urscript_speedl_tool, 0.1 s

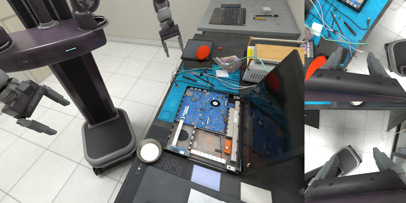R -335 360 300, 39 92 8, -9 13 -99, 94. L 75 432 739, 25 88 -41, -97 25 -5, 68. Camera 1291, -7 73 68, 99 10 0

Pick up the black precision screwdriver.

speedl(in_tool([0.000, 0.000, 0.000, 0.00, 0.00, 0.00]), a=5) # right
rq_move(0) # right
speedl(in_tool([0.060, -0.024, 0.030, 0.21, 0.05, -0.71]), a=5) # left
rq_move(95) # left
